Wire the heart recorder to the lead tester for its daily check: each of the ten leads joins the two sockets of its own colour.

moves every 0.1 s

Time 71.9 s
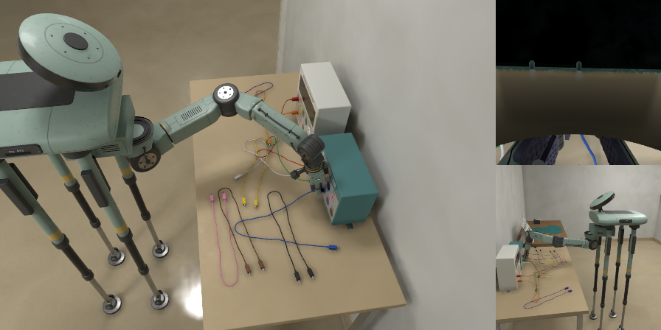C550 R564777452524597503514500401012e480716508

R499499500500500500509
hold
hold
R500499500500500500513
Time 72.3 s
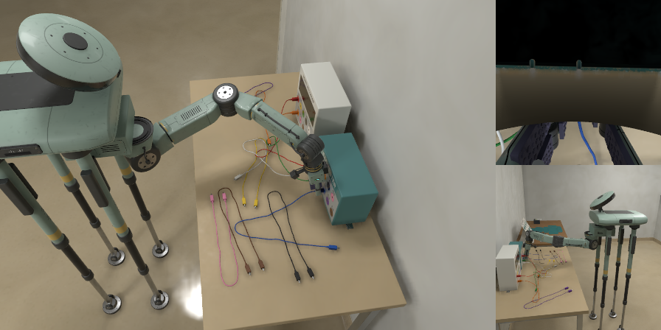C550 R564777452524597503514500401021e480716508

R498493499
R495484498500501500500
R487474496500505500500
R477467497500510500500e486482513
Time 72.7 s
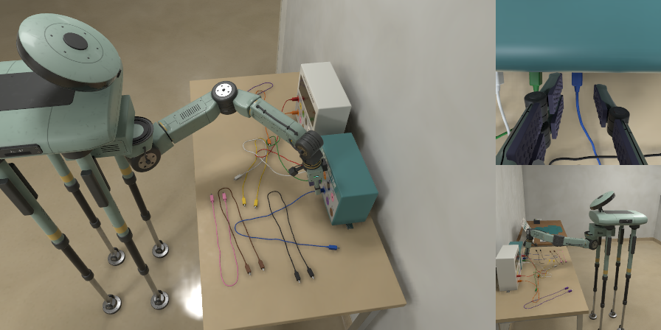C550 R561771451524597503511500401034e479713510

R469468509500517500500e477483525
R464472523500523500500e468488536
R466481536500526501500e463499542
R469489544500527501500e462506541
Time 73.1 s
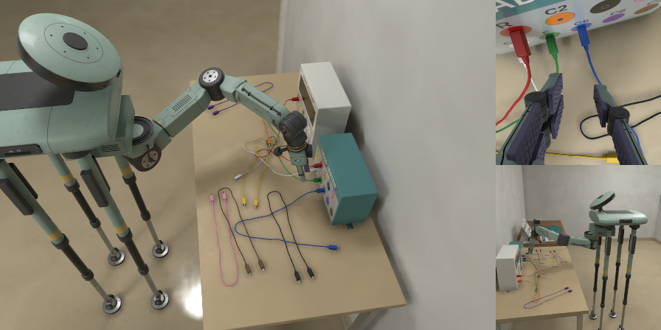C550 R547759460524597496482500402034e466708523

R473497549500527501500e462514539
R475501551500527501500e463518535
R478505551500526501500e465519530
R480508552500526501500e467521526
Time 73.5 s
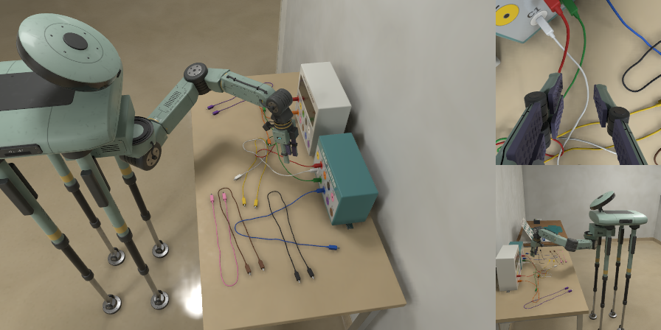C550 R537759481520597487445500416034e450715539

R482510552500525500500e471522521
R482512553500525500500e472522518
R483514553500526500500e476520514
R484516552501526501500e479519511
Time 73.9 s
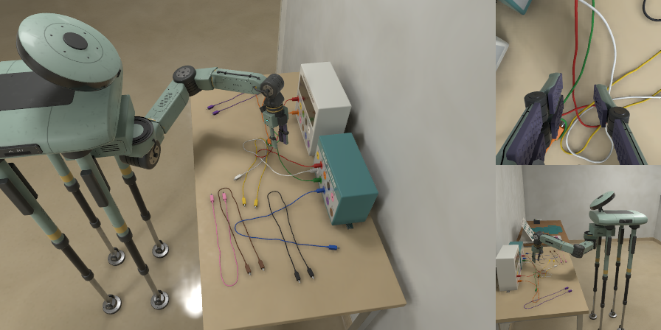C550 R529764503514597480418500442034e438724547

R486518550501525501500e486517507
R487519547500524500500e487516506
R489520541500523500500e491514504
R492519533501520500500e495510502
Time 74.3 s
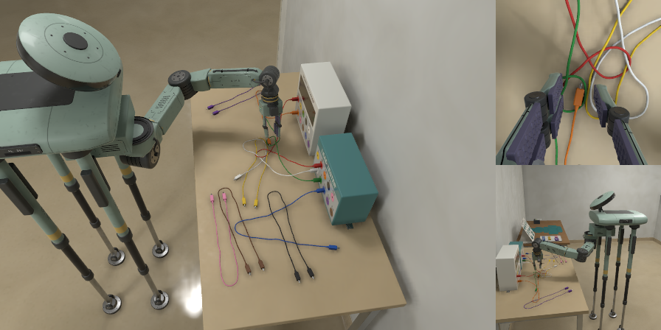C550 R524771523506597476403500474034e432731550

R495518521501515500500
R498513511501509500500
R499507505501505500500
hold
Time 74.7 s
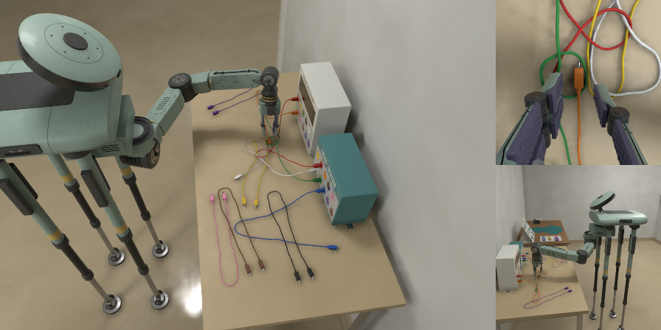C550 R522777529502597476401500490034e432735550

hold
hold
R501504495500500500486
R502509490
